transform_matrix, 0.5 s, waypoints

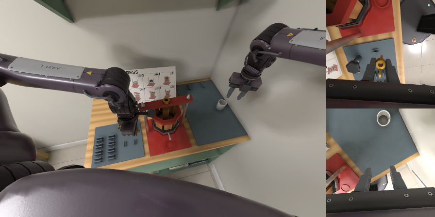R 589 -251 269, 0 0 -100, -8 -100 0, 40. L 337 187 215, 0 0 -100, -99 -15 0, 20. Base. Head 11 54. Camera 128 15 729, 57 11 -82, 19 -98 0
right matrix: 0.997 -0.082 0.000 0.589 -0.082 -0.997 0.002 -0.251 0.000 -0.002 -1.000 0.269; gripper: 0.040
left matrix: 0.150 -0.989 0.003 0.337 -0.989 -0.150 -0.001 0.187 0.002 -0.003 -1.000 0.215; gripper: 0.020
base: 0.000 0.000 0.000
head: 0.196 0.950

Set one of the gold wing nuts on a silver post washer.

right matrix: 0.997 -0.082 0.000 0.589 -0.082 -0.997 0.003 -0.252 0.000 -0.003 -1.000 0.269
left matrix: 0.009 -1.000 -0.002 0.431 -1.000 -0.009 -0.002 0.075 0.002 0.002 -1.000 0.329; gripper: 0.010
